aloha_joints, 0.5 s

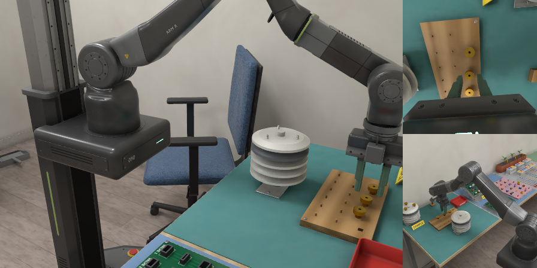R joints -8 65 52 0 62 -78, 730 34 60, 0 0 -100, 100 -5 0, 34. Torso joints 509. Base. Camera 745 -754 480, -44 81 -39, 88 47 0
[-0.148, 1.133, 0.914, 0.000, 1.090, -1.368, 0.31, 0.509, 0.000, 0.000, 0.000]

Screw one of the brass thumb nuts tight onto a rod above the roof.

[-0.148, 1.166, 0.912, 0.000, 1.060, -1.367, 0.31, 0.509, 0.000, 0.000, 0.000]
